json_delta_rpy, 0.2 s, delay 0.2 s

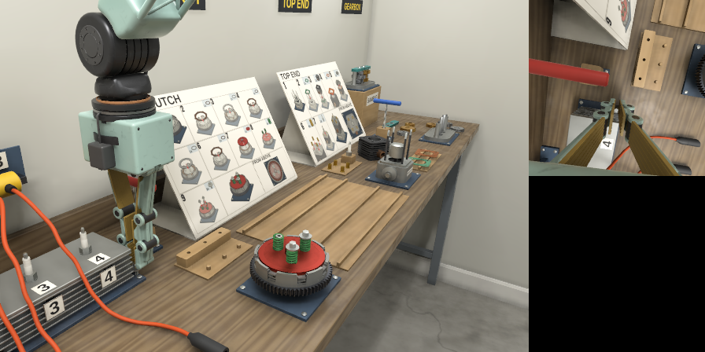R 989 -35 866, 0 0 -100, -100 -4 0, 8. Camera 482 373 1250, 50 -79 -36, -84 -54 2

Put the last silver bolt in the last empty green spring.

{"arm": {"position": {"x": -11.3, "y": -6.8, "z": 36.4}, "rotation": {"roll": 0.0, "pitch": -0.1, "yaw": 4.0}, "grip": 0.00}}
